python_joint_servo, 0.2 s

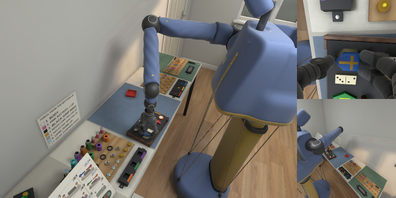R joints 97 -6 -122 102 -57 0 -141, 568 206 899, 0 0 -100, 92 -39 0, 42, tips 0 -32 176, 15 32 178, -15 33 178. Torso joints 842. Base. Camera 521 1071 1901, 5 -77 -63, -99 -13 7
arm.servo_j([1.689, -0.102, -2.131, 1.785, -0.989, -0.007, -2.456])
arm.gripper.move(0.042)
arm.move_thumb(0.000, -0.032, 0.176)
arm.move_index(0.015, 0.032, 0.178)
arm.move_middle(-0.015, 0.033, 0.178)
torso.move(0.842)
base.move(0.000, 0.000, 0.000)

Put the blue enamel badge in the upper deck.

arm.servo_j([1.679, -0.105, -2.137, 1.778, -0.985, -0.014, -2.459])
arm.gripper.move(0.028)
arm.move_thumb(0.000, -0.028, 0.175)
arm.move_index(0.015, 0.030, 0.177)
arm.move_middle(-0.015, 0.030, 0.177)
base.move(0.000, 0.000, -0.001)
